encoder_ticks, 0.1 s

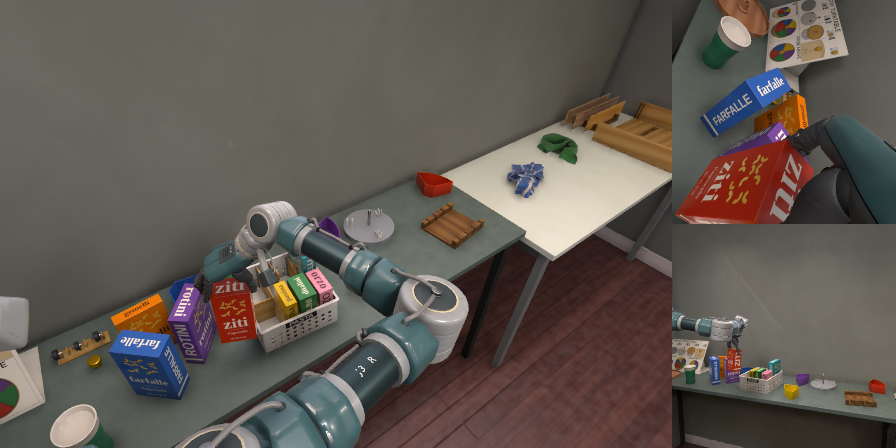R joints 69 61 -71 101 104 -60 -58, 528 -168 255, 19 1 -98, 7 100 2, 79, tips 15 0 125, 23 98 127, 6 90 126, -11 42 56, -22 42 51. Torso joints 783. Base. Camera -78 -241 921, 74 -20 -65, -26 -96 -1
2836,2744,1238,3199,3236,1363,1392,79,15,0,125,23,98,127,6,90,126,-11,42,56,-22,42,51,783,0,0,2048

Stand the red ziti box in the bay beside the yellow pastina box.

2856,2766,1222,3231,3143,1412,1594,64,16,20,126,23,91,128,6,80,124,-11,43,56,-21,41,52,783,0,0,2048
